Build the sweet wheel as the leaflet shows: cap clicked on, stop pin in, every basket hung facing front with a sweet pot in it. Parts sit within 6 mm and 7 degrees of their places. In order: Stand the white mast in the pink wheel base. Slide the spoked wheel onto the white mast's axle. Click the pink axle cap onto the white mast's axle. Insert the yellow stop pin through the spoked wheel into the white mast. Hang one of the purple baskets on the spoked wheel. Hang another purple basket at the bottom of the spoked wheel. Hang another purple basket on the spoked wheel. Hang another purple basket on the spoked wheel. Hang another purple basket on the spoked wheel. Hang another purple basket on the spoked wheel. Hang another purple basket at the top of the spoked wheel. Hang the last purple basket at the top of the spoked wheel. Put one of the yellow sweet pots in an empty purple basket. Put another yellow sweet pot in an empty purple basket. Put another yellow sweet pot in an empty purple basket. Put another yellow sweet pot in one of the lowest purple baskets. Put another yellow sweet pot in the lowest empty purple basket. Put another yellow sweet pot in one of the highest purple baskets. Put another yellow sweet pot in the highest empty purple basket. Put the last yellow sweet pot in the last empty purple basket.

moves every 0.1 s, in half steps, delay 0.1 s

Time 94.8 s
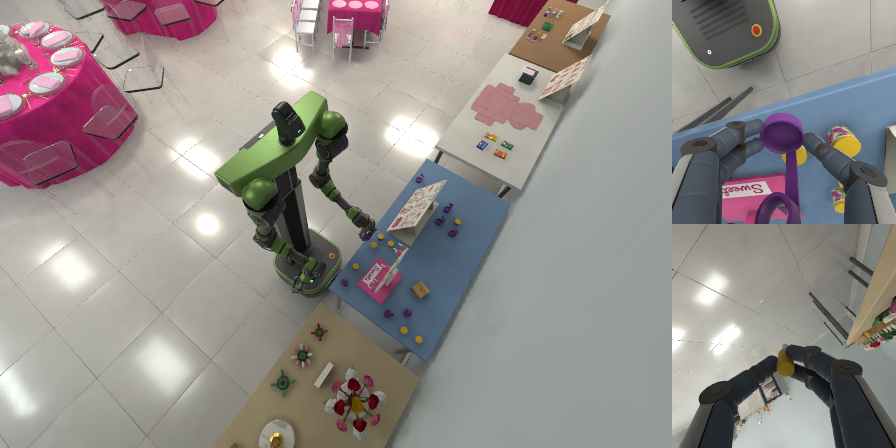C564 R440920350447558438541454421007t500487645i512510646m488510646e405844402 L553921436504598482588505547040t500528645i512470646m488471646e477844497

R656444542447464465500
R656448547452462459500
R663456550458460453500
R667462552465456449500
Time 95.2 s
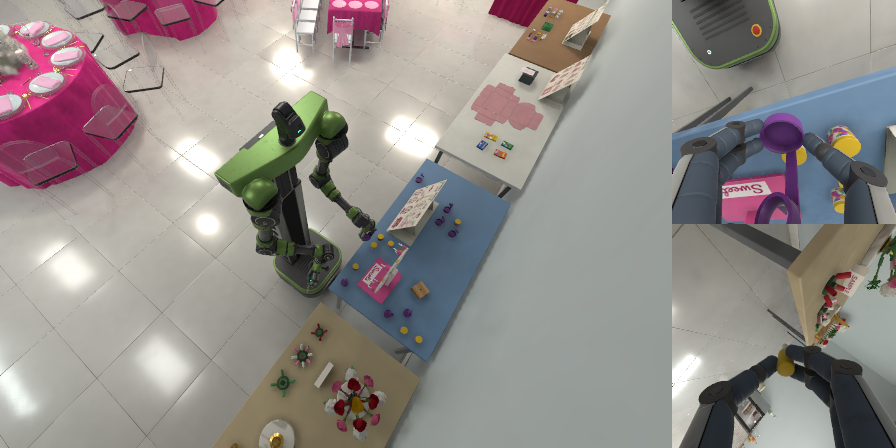C564 R464911356470544415544428447007t500487645i512510646m488510646e407845392 L553921436504598483588505547040t500528645i512470646m488471646e477844497

R672468556470454446500
R673474558474452445500
R673480558480450446500
R672486556484450449500
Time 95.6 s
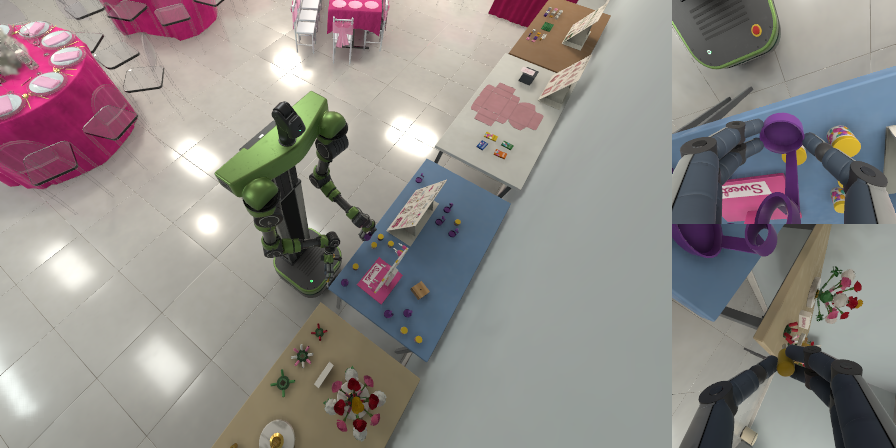C564 R491906363501533405531410469007t500487645i512510646m488510646e415846389 L553921436504598483588505547040t500528645i512470646m488471646e477844497

R668494554487448454500
R667504552490446459500
R669512548491444463500t500514494i500490496
R673520543490440466500
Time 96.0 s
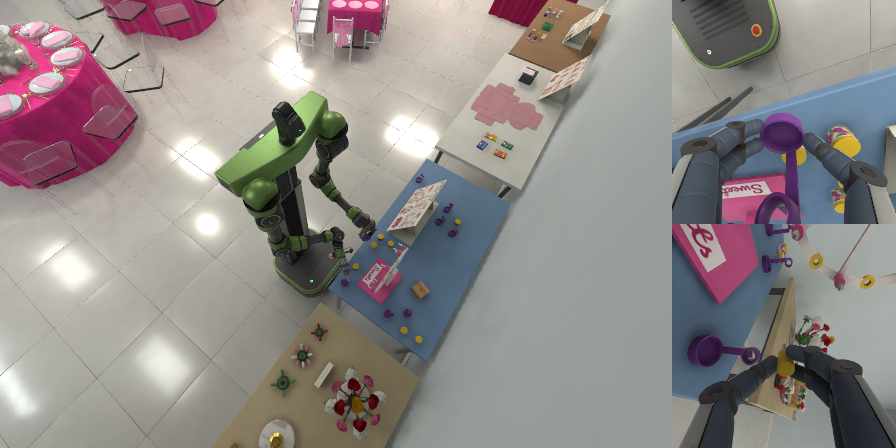C564 R518906372533522408515403482007t500487645i512510646m488510646e425847391 L553921436504598482588505547040t500528645i512470646m488471646e477844497

R669524534489440469500
R663526524485440474500
R649524506481444479500
R634520487478450484500
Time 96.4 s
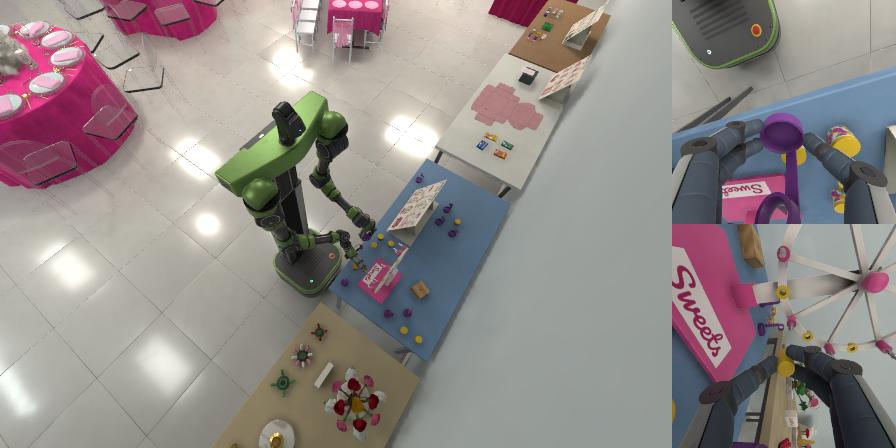C564 R544909377561508421502400492007t500487645i512510646m488510646e437847395 L553921436504598482588505547040t500528645i512470646m488471646e477844497

R607514474479464490500
R578508469
R546504472493488497500
R523500480497494499500
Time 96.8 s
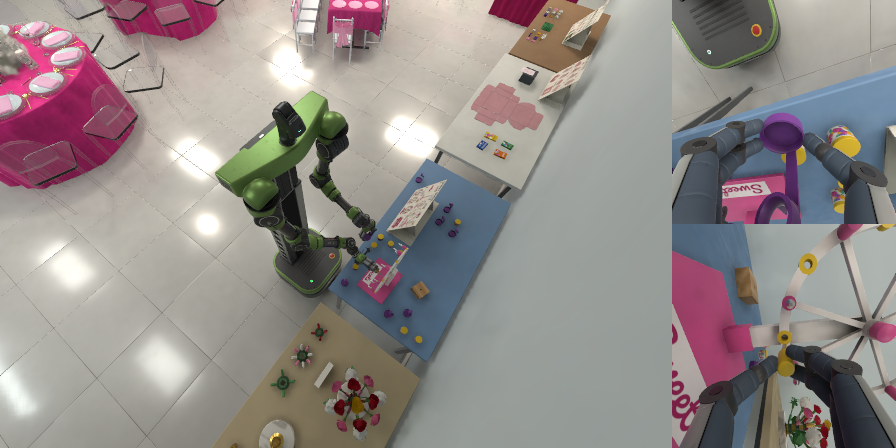C564 R561911374574496433497400502007t500487645i512510646m488510646e450844397 L553921436504598482588505547040t500528645i512470646m488471646e477844497

hold
hold
hold
hold
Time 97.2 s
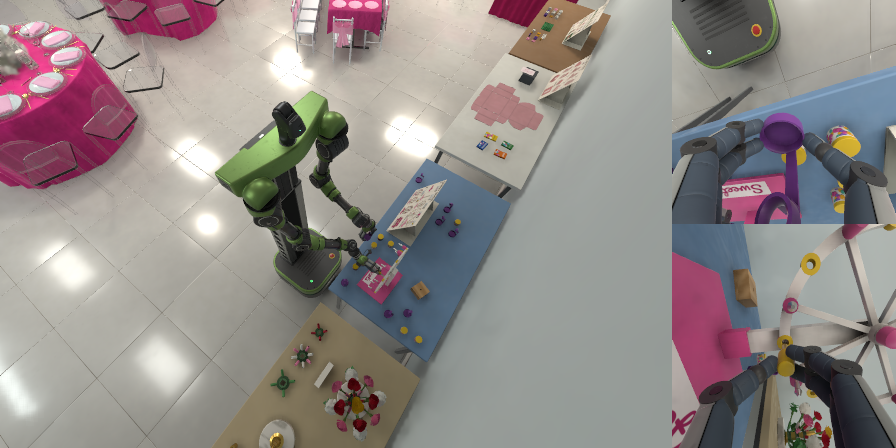C564 R563911373576496435497400503007t500487645i512510646m488510646e453843397 L553921436504598482588505547040t500528645i512470646m488471646e477844497

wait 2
R500498500
R503496498 L498498501
R507496496
R508496495
R510498493
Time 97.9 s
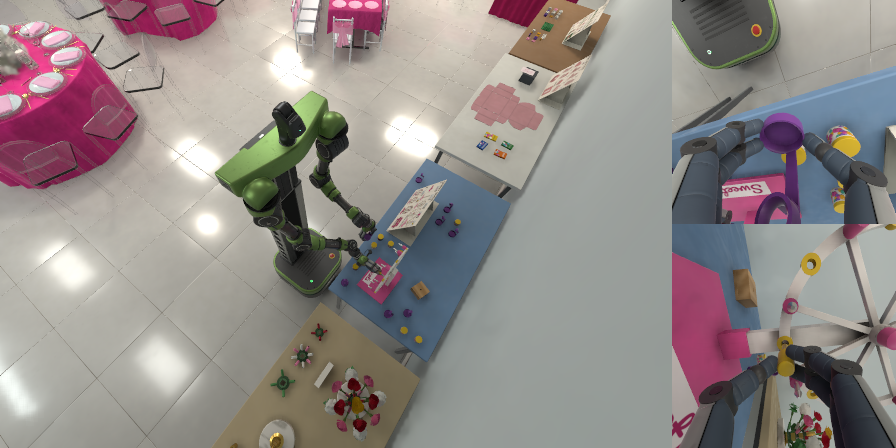C564 R564911372576496435497400503007t500487645i512510646m488510646e454843397 L553921436504598482588505547040t500528645i512470646m488471646e477844497

R511498491
R511496491
R510496489
R510498489
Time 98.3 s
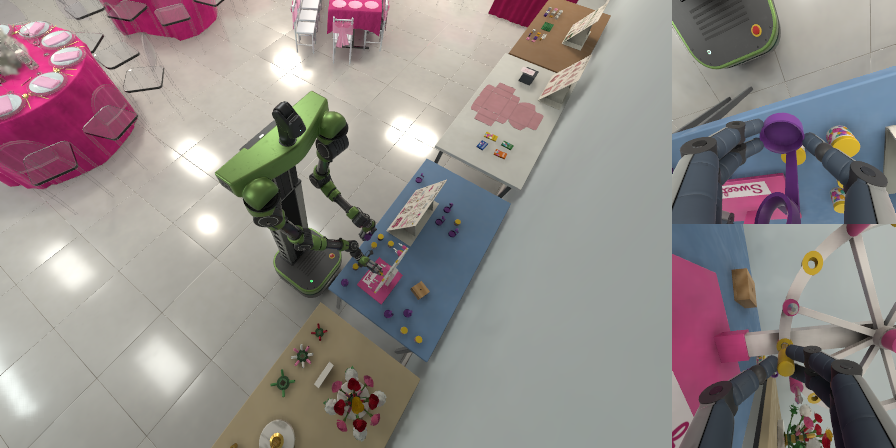C564 R566911371576496435497400503007t500487645i512510646m488510646e456842397 L553921436504598482588505547040t500528645i512470646m488471646e477844497

R510498489
R511498491
R511498491
R511498491
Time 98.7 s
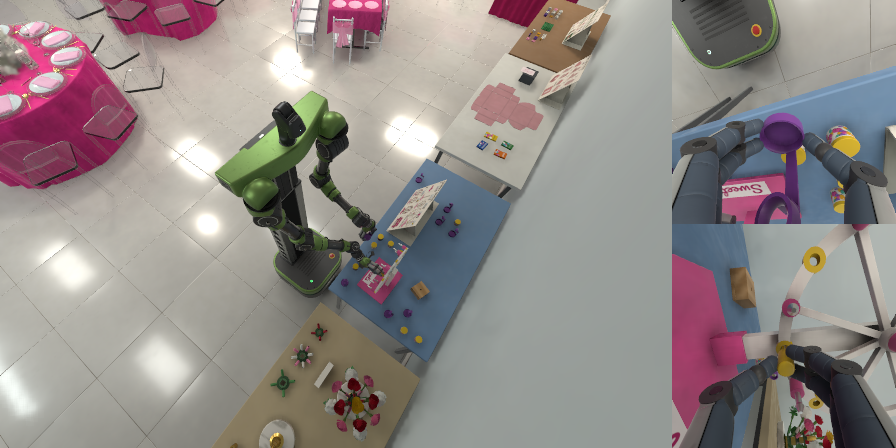C564 R567911369576496435497400503007t500487645i512510646m488510646e457842396 L553921436504598482588505547040t500528645i512470646m488471646e477844497

R510498489
R510498489
R510498489
R511498491
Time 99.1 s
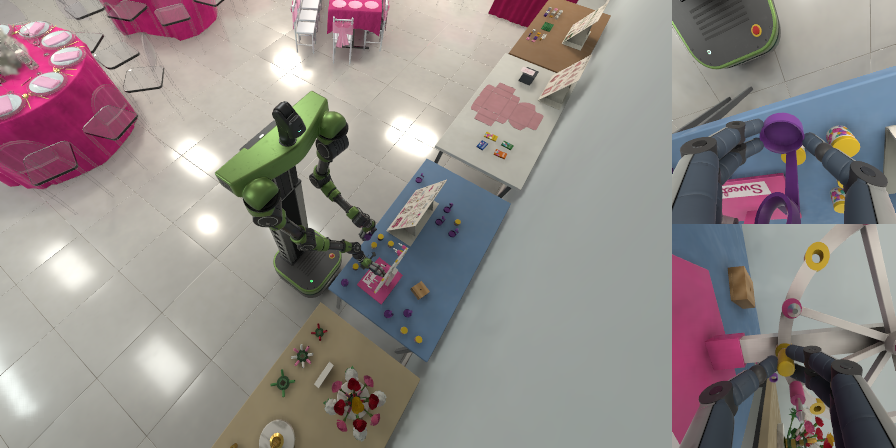C564 R569911368576496435497400503007t500487645i512510646m488510646e460841396 L553921436504598482588505547040t500528645i512470646m488471646e477844497

R509498492
R506498494
hold
hold
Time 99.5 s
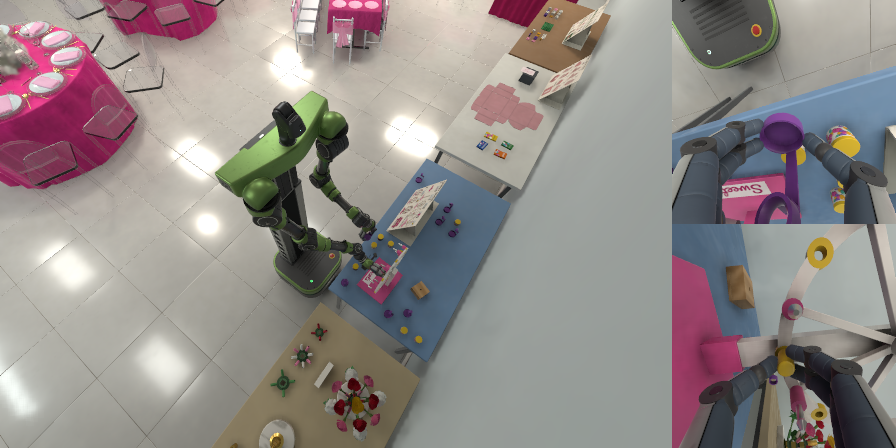C564 R571910367576496435497400503007t500487645i512510646m488510646e462840396 L553921436504598482588505547040t500528645i512470646m488471646e477844497

hold
Rm500489496
hold
R499498498
hold
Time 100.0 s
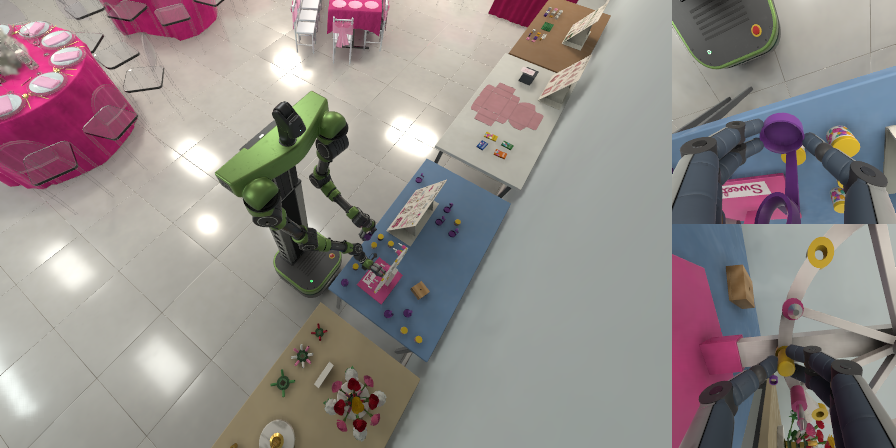C564 R571911366576496435497400503007t500487645i512511646m488511646e462840396 L553921436504598482588505547040t500528645i512470646m488471646e477844497

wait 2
Rt500512495i500491497m500490496
Rt500505498i500496498m500496498
Rt500499500i500501500m500501500
Rt500498500i500502500m500502500
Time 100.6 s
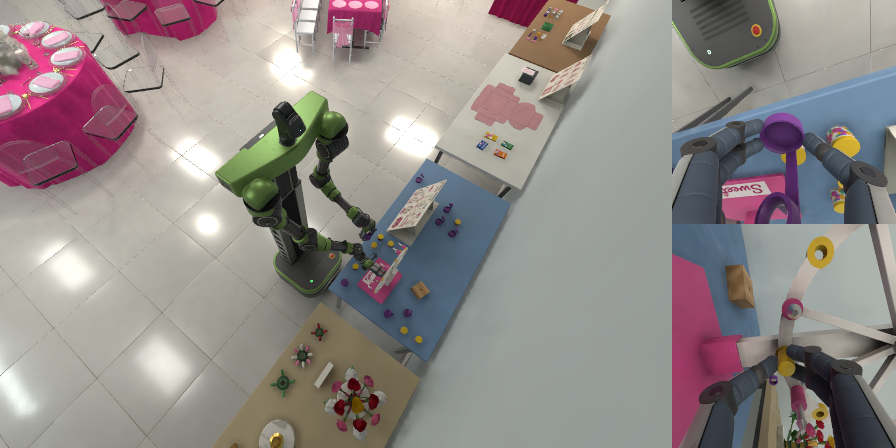C564 R571910366576496435497400503007t500487645i512511646m488511646e462840396 L553921436504598482588505547040t500528645i512470646m488471646e477844497

Rt500497500i500503500m500503500
Rt500496500i500504500m500504500
Rt500492500i500509500m500509500
hold
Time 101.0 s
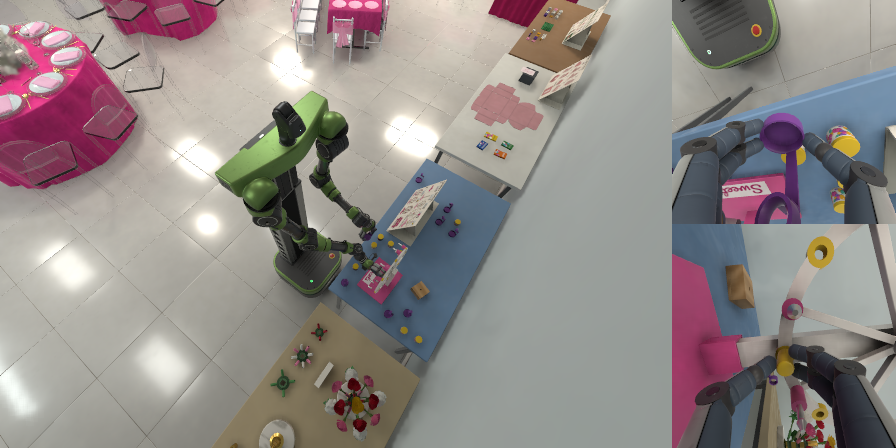C564 R571911366576496435497400503014t500483645i512514646m488514646e462840396 L553921436504598482588505547040t500528645i512470646m488471646e477844497

Rt500496500
Lt500492499i500509498
hold
R490498507
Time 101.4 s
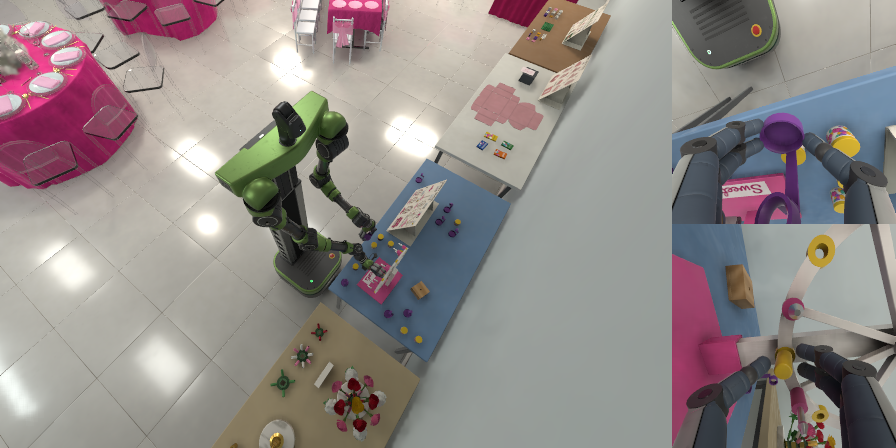C564 R571910366576496435497400503028t500477645i512521646m488522646e462840396 L553921436504598482588505547041t500528645i512470646m488471646e477844497

R479498516
R464500528 Lt500493498i500507498m500506498
R451500539 Lm500505499
R445498533496496505500
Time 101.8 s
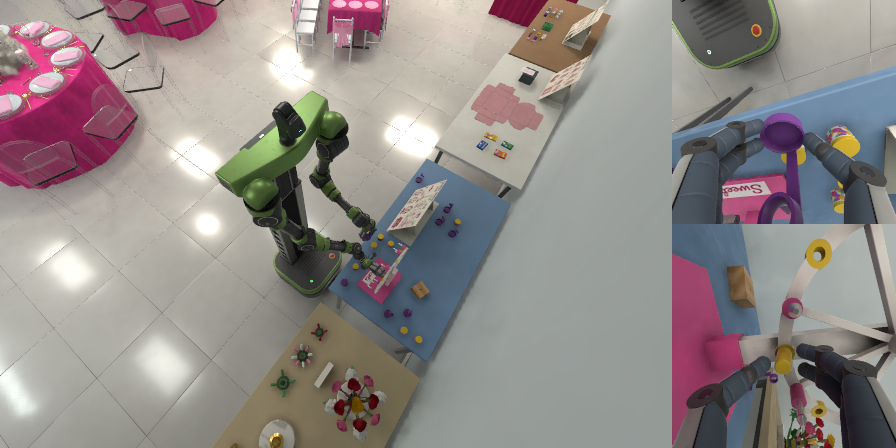C564 R569911368576496435497400503028t500477645i512522646m488522646e459841396 L553921436504598482588505547041t500529646i512471646m488471646e477844497

R441494519490492511500t500497500i500504500m500503500 L497498499t500492498i500507499
R429484493482488521500t500488500i500512500m500512500 L501492490499502498500t500491498i500508499m500506499
R414472470475488528500t500485500i500515500m500515500 L506484477498504497500
R399456446466488536500 L517476446497508495500
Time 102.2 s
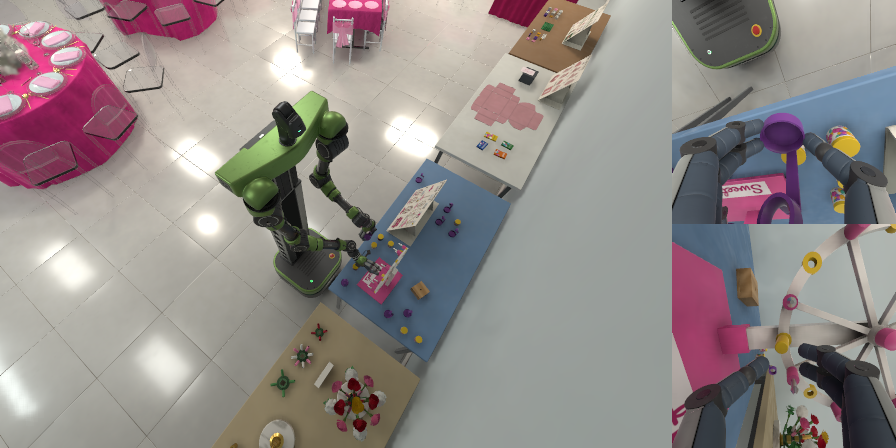C564 R561910372578497437502400506036t500473645i512526646m488526647e448845396 L553921436504598482588505547041t500529645i512471646m488471646e477844497

R388444430459490543500 L529472412495512492500i500508498
R385440417454492546500 L541480376493516493500
R383440411455496548500 L551494350494520494500
R380444406460500549500 L556508336496520498500
